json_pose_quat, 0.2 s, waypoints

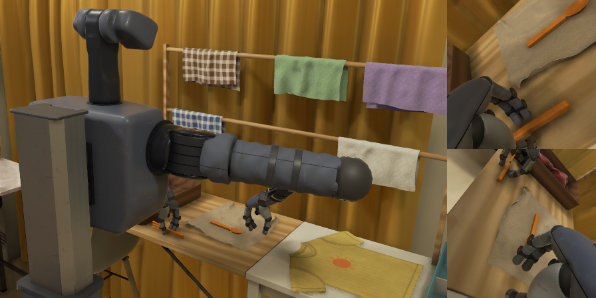R 422 -251 83, 14 -4 -99, 25 97 0, 31, tips 15 24 124, 24 70 125, 6 70 125, -10 40 66, -21 39 59. L 388 53 16, 0 0 -100, -99 15 0, 22, tips 15 -28 124, 24 -66 126, 6 -66 126, -10 -40 66, -21 -39 60. Base. Camera -715 -689 680, 86 43 -28, 46 -89 4
{"right": {"position": [0.422, -0.251, 0.083], "rotation": [0.070, 0.127, 0.989, -0.010], "gripper": 0.031, "thumb": [0.015, 0.024, 0.124], "index": [0.024, 0.070, 0.125], "middle": [0.006, 0.070, 0.125], "ring": [-0.010, 0.040, 0.066], "little": [-0.021, 0.039, 0.059]}, "left": {"position": [0.388, 0.053, 0.016], "rotation": [0.000, -0.652, 0.758, 0.000], "gripper": 0.022, "thumb": [0.015, -0.028, 0.124], "index": [0.024, -0.066, 0.126], "middle": [0.006, -0.066, 0.126], "ring": [-0.010, -0.040, 0.066], "little": [-0.021, -0.039, 0.060]}, "base": [0.000, 0.000, 0.000]}

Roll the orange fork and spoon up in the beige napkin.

{"left": {"gripper": 0.017, "thumb": [0.015, -0.034, 0.123], "index": [0.024, -0.063, 0.125], "middle": [0.006, -0.063, 0.125], "ring": [-0.010, -0.040, 0.065], "little": [-0.021, -0.039, 0.059]}}
